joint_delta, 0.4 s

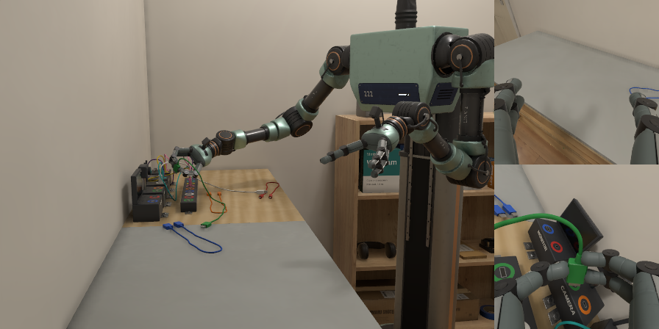R joints -3 46 84 107 -17 -18, 618 -470 935, 95 18 -26, 32 -67 67, 12, tips 0 -16 129, 12 12 129, -12 14 131. L joints -9 -1 137 0 -62 90, 532 235 1035, 91 0 -41, 0 -100 0, 126, tips 0 75 145, 12 -74 147, -12 -74 147. Torso joints 736. Base. Camera 1351 1014 1228, -56 -81 -17, -82 57 -1

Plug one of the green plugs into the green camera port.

R566358435528716565488t500521485i500486491m500481489 B500500500
